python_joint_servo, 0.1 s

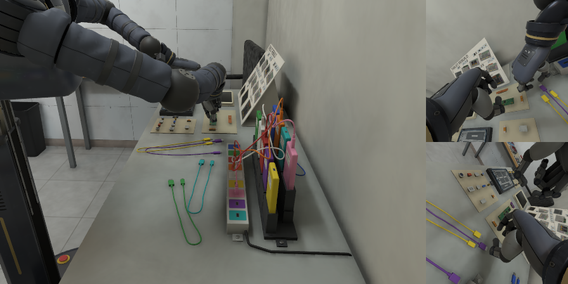R joints 62 -1 -82 64 74 -49 -39, 523 177 821, 19 1 -98, -8 100 -1, 10, tips 17 29 106, 18 64 108, 7 44 74, -10 41 65, -22 40 59. L joints 70 73 -99 131 8 -57 88, 489 270 912, 30 0 -95, -95 0 -30, 11, tips 17 -28 106, 17 -66 108, 7 -44 74, -10 -41 66, -21 -39 60. Torso joints 706. Base. Camera 279 -889 1265, 21 88 -44, 97 -23 1
right.servo_j([1.081, -0.020, -1.436, 1.121, 1.287, -0.848, -0.674])
right.gripper.move(0.010)
right.move_thumb(0.017, 0.029, 0.106)
right.move_index(0.018, 0.064, 0.108)
right.move_middle(0.007, 0.044, 0.074)
right.move_ring(-0.010, 0.041, 0.065)
right.move_little(-0.022, 0.040, 0.059)
left.servo_j([1.217, 1.282, -1.721, 2.288, 0.147, -1.002, 1.532])
left.gripper.move(0.011)
left.move_thumb(0.017, -0.028, 0.106)
left.move_index(0.017, -0.066, 0.108)
left.move_middle(0.007, -0.044, 0.074)
left.move_ring(-0.010, -0.041, 0.066)
left.move_little(-0.021, -0.039, 0.060)
torso.move(0.706)
base.move(0.000, 0.000, 0.000)

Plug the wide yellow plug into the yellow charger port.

right.servo_j([1.080, -0.036, -1.493, 1.070, 1.352, -0.796, -0.711])
right.move_index(0.017, 0.064, 0.108)
right.move_middle(0.006, 0.044, 0.073)
right.move_little(-0.021, 0.040, 0.059)
left.servo_j([1.218, 1.282, -1.721, 2.290, 0.149, -1.003, 1.531])
left.gripper.move(0.012)
left.move_middle(0.007, -0.044, 0.073)
left.move_little(-0.022, -0.039, 0.060)
